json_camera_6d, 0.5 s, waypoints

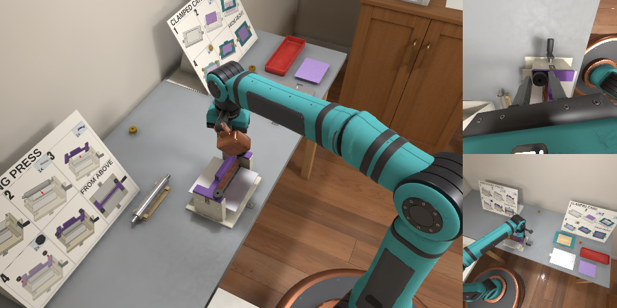R -7 -31 1188, 1 66 75, 97 16 -15, 34. Camera 1795, -1 -67 -75
{"arm": {"position": [-0.007, -0.031, 1.188], "rotation": [0.223, -0.733, 0.643, 0.975, 0.162, -0.155], "gripper": 0.034}}

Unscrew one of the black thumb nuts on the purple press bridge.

{"arm": {"position": [-0.007, -0.031, 1.188], "rotation": [0.996, -0.074, 0.058, 0.094, 0.744, -0.661], "gripper": 0.033}}
